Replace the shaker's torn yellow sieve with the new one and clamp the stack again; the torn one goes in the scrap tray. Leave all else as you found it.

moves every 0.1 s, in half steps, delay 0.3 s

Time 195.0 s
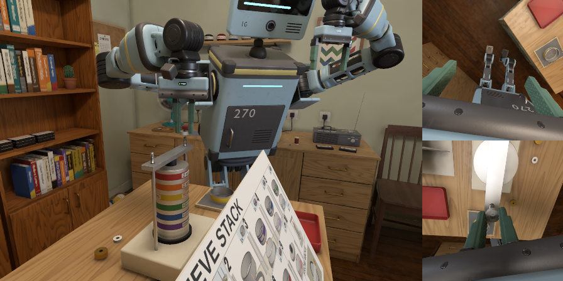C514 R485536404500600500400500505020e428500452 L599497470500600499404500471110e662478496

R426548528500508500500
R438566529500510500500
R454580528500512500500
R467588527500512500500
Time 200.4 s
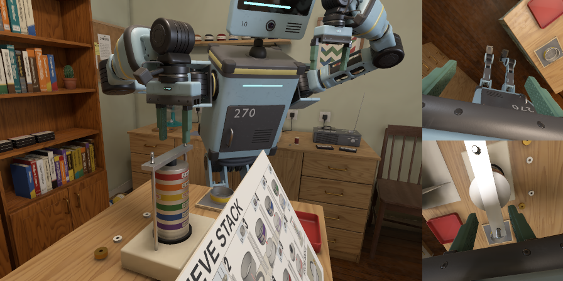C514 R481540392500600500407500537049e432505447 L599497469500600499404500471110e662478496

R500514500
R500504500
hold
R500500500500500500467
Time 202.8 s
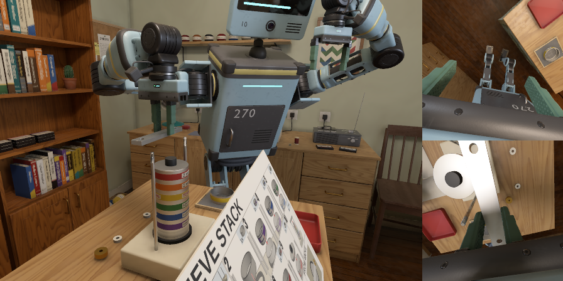C514 R472541409500600499409500541027e419507461 L599497470500600499404500471110e662478496

R491590557498540500500
R491592555500536500500
R491592555500530500500
R489590557500518500500
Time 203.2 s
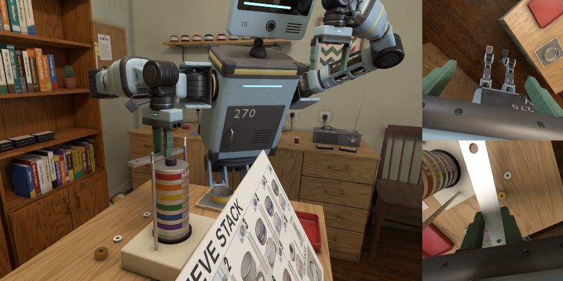C514 R468560423500600500423500564027e410512473 L599497469500600499404500471110e662478496

R488590559
R488588561
R486584560
R486568550e493506523 Le502500500
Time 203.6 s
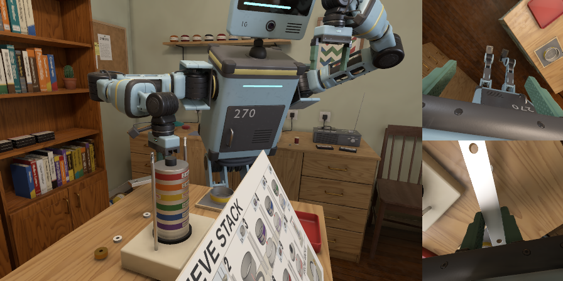C514 R466581436500600500439500579027e407513483 L599497469500600499404500471110e662478496

R489554537
R494546517
R496542507
R500524500
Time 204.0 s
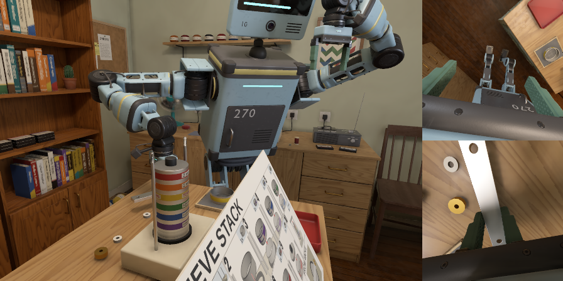C514 R463599448500600500439500579027e405514488 L599497469500600499404500471110e662478496

hold
R500504500
hold
hold
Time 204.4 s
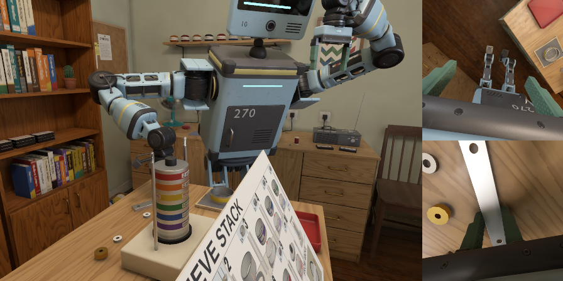C514 R463607451500600500439500579027e405515487 L599497469500600499404500471110e662478496

R500502500
R500500500500500500514
R500500500500500500512
hold
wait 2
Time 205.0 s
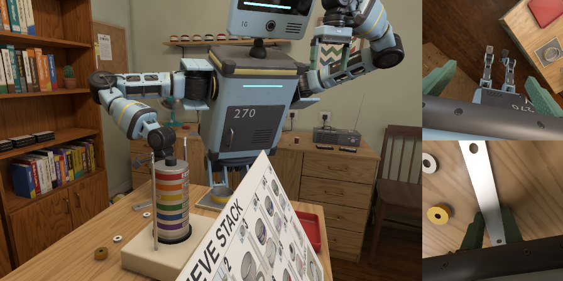C514 R463607451500600500439500579033e405515487 L599497469500600499404500471110e662478496

hold
R500488500
R500472498
R507450487
R514430476500500500505
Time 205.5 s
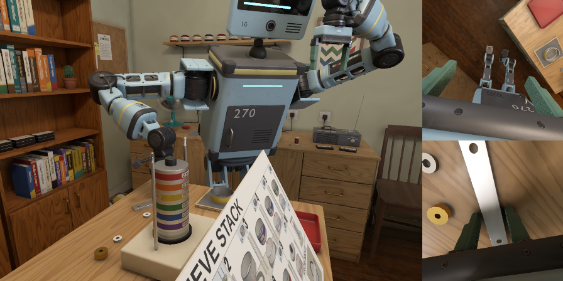C514 R463607451500600500439500579039e405515487 L599497469500600499404500471110e662478496

R521418464
R527414455500500500516
R532414450
R535416448500498500519
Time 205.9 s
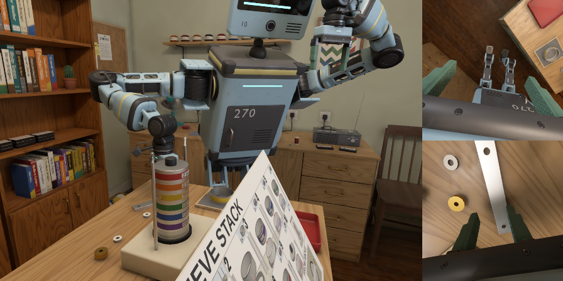C514 R464597448500600500439500579043e405514489 L599497470500600499404500471110e662478496

R535420445500488500500
R536420441502474500522
R535422438502454500500
R536426434500438500507e538484433
